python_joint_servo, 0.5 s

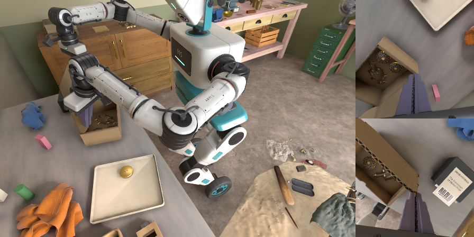R joints 115 26 -104 69 -68 95 11, 550 -176 936, 1 0 -100, 50 -87 0, 2. L joints 90 32 -72 89 85 -86 12, 566 95 905, 27 -26 -93, 69 72 0, 2. Torso joints 219. Base. Camera 444 689 1374, -28 -68 -67, -92 39 -1
right.servo_j([2.005, 0.453, -1.822, 1.207, -1.192, 1.657, 0.197])
right.gripper.move(0.002)
left.servo_j([1.570, 0.560, -1.252, 1.551, 1.479, -1.509, 0.210])
left.gripper.move(0.002)
torso.move(0.219)
base.move(0.000, 0.000, 0.000)

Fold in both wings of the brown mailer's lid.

right.servo_j([2.023, 0.426, -1.849, 1.218, -1.159, 1.638, 0.607])
right.gripper.move(0.000)
left.servo_j([1.616, 0.490, -1.315, 1.645, 1.367, -1.562, 0.743])
left.gripper.move(0.000)
